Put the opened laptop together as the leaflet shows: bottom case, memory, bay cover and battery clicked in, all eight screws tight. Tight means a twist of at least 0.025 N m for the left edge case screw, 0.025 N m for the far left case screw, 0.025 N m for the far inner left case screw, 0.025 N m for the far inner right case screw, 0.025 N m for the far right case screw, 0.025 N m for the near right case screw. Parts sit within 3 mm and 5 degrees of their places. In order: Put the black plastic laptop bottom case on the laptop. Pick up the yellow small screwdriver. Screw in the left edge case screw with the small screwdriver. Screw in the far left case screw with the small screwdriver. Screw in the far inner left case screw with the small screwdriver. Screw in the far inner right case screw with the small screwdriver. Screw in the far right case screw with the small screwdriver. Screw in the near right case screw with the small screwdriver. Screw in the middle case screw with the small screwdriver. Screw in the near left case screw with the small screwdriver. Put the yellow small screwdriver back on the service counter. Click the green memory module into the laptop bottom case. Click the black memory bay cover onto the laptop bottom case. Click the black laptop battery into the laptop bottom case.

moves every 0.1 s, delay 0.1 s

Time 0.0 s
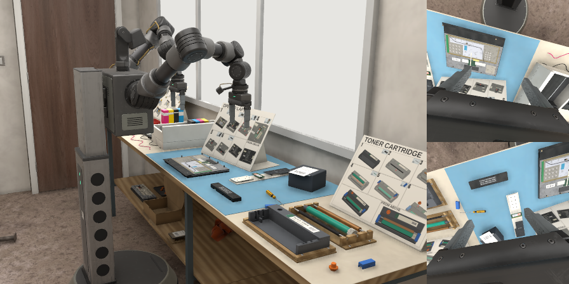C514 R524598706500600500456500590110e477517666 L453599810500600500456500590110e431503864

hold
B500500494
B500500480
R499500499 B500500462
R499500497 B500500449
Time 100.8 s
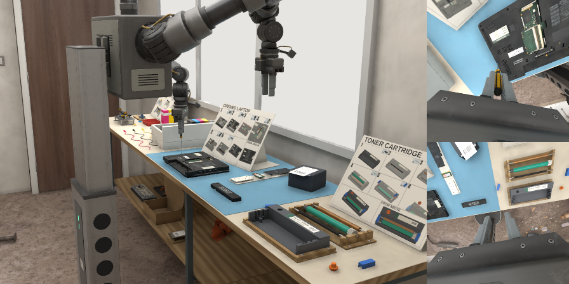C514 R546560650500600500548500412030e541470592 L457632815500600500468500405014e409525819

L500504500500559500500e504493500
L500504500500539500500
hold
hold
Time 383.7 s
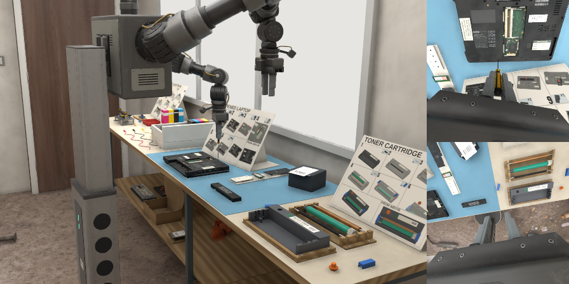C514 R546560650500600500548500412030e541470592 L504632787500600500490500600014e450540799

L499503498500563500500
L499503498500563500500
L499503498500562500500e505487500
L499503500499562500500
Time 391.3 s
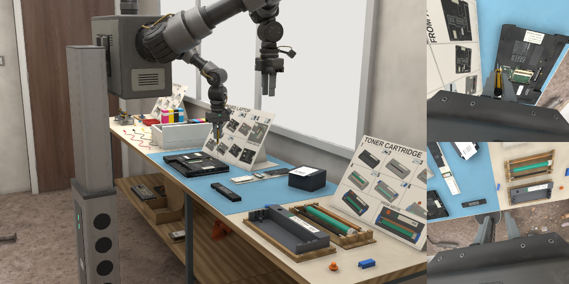C514 R546560650500600500548500412030e541470592 L503632788500600500408500460014e457523798

L499498499500497500500
L499497499500477500500
L499498499500455500500
L499500499500442501500
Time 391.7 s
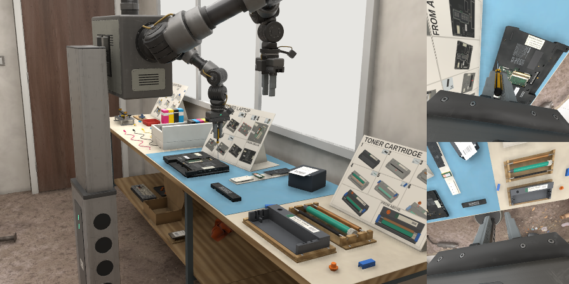C514 R546560650500600500548500412030e541470592 L503631787500600500418500442014e456523799

L499500498500439500500
L499500498500440500500
L500500499500439500500
L500500499500438500500
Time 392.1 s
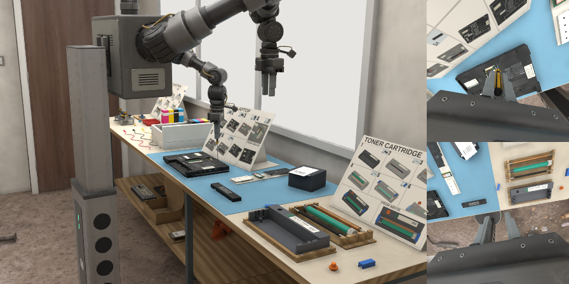C514 R546560650500600500548500412030e541470592 L502631787500600500489500401014e453529801

L500500498500439500500
L500500498500439500500
L501500499500440500500
L502500500500439501500
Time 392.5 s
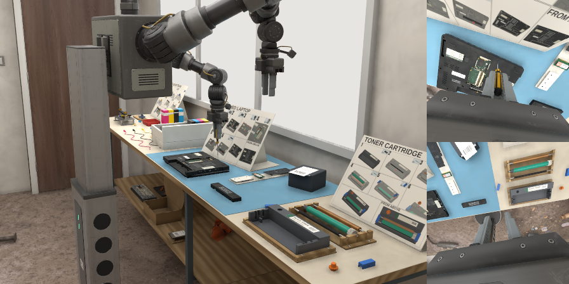C514 R546560650500600500548500412030e541470592 L502631786500600500568500427014e450534801

L503500499500439501500
L502500499500439500500e498509498
L501500500500439500500e499504499
L501499501500439500500e501501499
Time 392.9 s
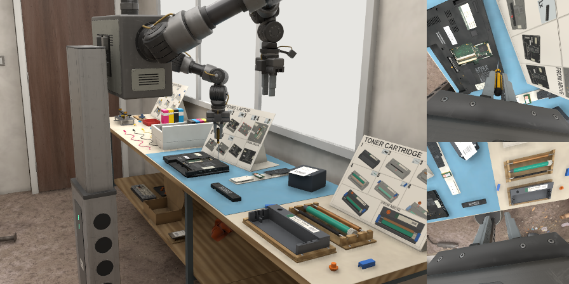C514 R546560650500600500548500412030e541470592 L503631786500600500600500504014e450539800

L501500500500439500500e502498499
L501500501500439500500
L501500501500439500500e501499500
L500501501500439500500
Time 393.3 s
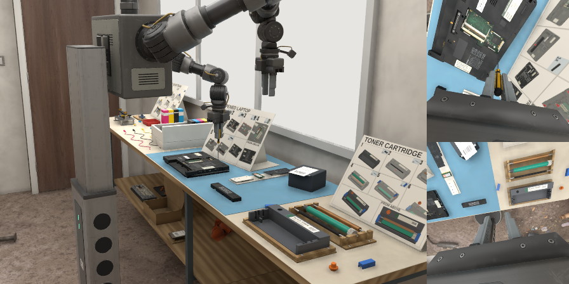C514 R546560650500600500548500412030e541470592 L504631786500600500562500578014e450540800

L501500501500440500500e500499500
L500500502500439500500
L500500502500443500500e501497500
L499503500500462500500
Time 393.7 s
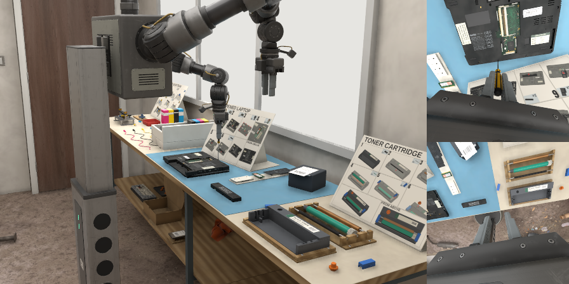C514 R546560650500600500548500412030e541470592 L504632787500600500483500598014e450540799

L501503500500489500500
L499503499500521500500
L500503498500546500500e502491501
L500503498500559500500
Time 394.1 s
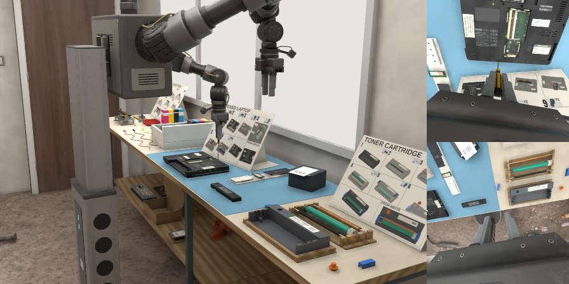C514 R546560650500600500548500412030e541470593 L504632787500600501480499598014e450539799

L499503499499562500500
L499503499499562500500
L499503498500562500500
L499503499500562500500
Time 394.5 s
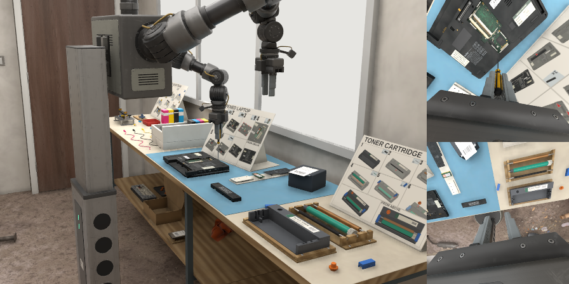C514 R546560650500600500548500412030e541470592 L504632787500600500560500580014e452535800

L498503499500562500500
L498503499500563500500
L498503499500562500500e506486498
L498503499500562500500
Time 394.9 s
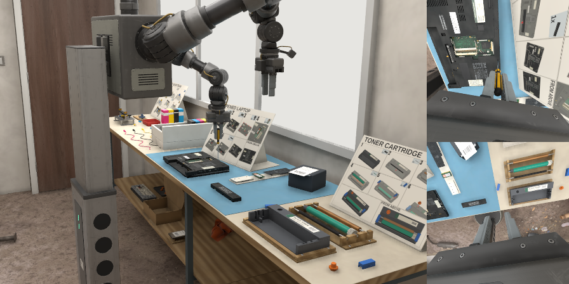C514 R546560650500600500548500412030e541470592 L503632786500600500600500507014e453530800

L498503500500562500500
L498503500500562500500
L499503501499563501500
L499503500500563501500e504494497
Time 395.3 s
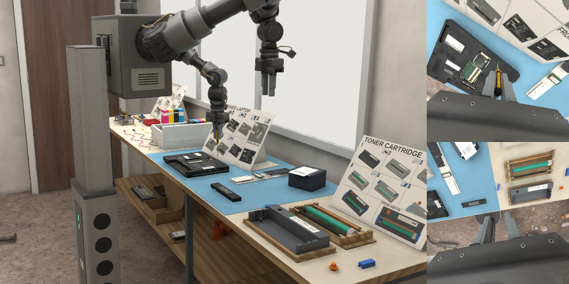C514 R546560650500600500548500412030e541470593 L503632786500600500571500430014e456525799

L499503501500563500500e500500500
L499503502499563500500e497503502
L499503502499563500500e497503502
L500503502499562500500e500502500
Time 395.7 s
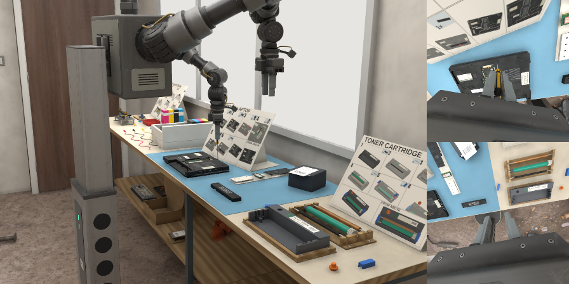C514 R546560650500600500548500412030e541470592 L502632787500600500493500400014e457523798

L500503501500562500500e499501500
L500503501500562500500e500502500
L500503500500558500500e500503500
L500503501499539500500
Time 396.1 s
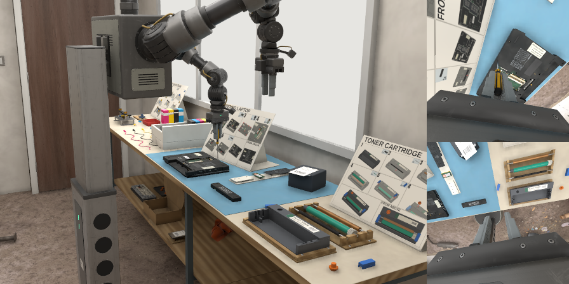C514 R546560650500600500548500412030e541470592 L503632787500600501420500440014e457523798

hold
hold
hold
L500500500
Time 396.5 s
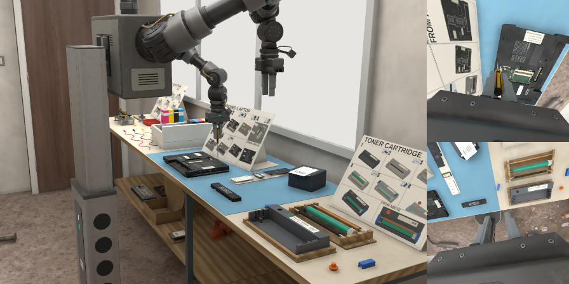C514 R546560650500600500548500412030e541470592 L503632788500600500408500460014e457523799

L500498499500497501500
L499497499500477500500
L499498499500455500500
L498500499500442500500
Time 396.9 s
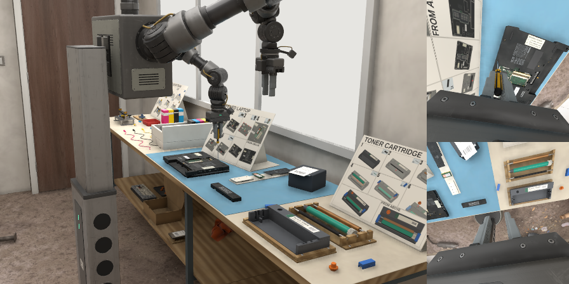C514 R546560650500600500548500412030e541470592 L503632787500600500419500442014e456523799

L499500499500440500500
L499500499500439500500
L500500498500439500500
L500500498500438500500
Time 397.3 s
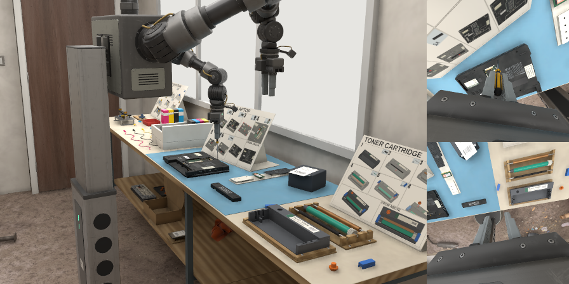C514 R546560650500600500548500412030e541470592 L502631787500600500489500401014e453529800

L500500498500438500500
L500500498500439500500
L502500499500439501500
L502500500500439501500e501509497
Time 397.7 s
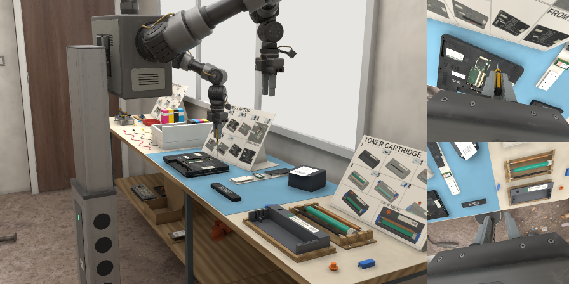C514 R546560650500600500548500412030e541470592 L502632786500600500568500427014e450535801

L501500499500439500500
L502500499501438500500
L501500500500440500500e500506498
L502500501500440500500
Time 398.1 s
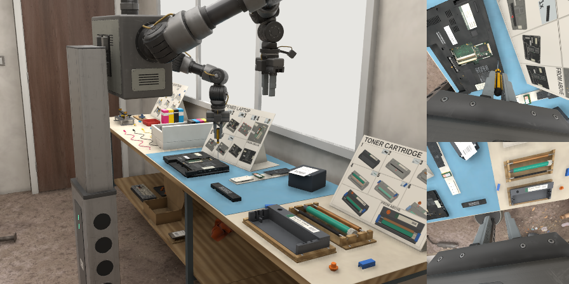C514 R546560650500600500548500412030e541470592 L503632786500600500600500504014e449539800

L502499501500439500500e501500499
L501500500500439500500e502500499
L501500501500439500500e501498500
L500501501500439500500e499501500
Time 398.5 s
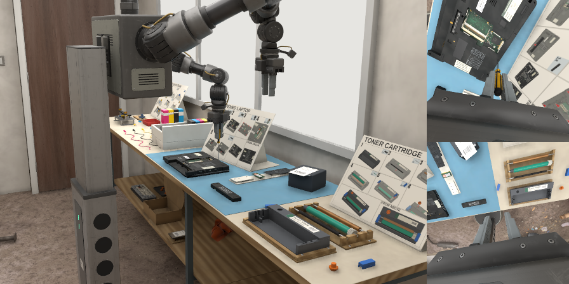C514 R546560650500600500548500412030e541470592 L504631786500600500563500578014e450540800

L500500501500439500500e500500500
L500500501500440500500e499501500
L500501502500443500500e500499500
L500502501500463500500
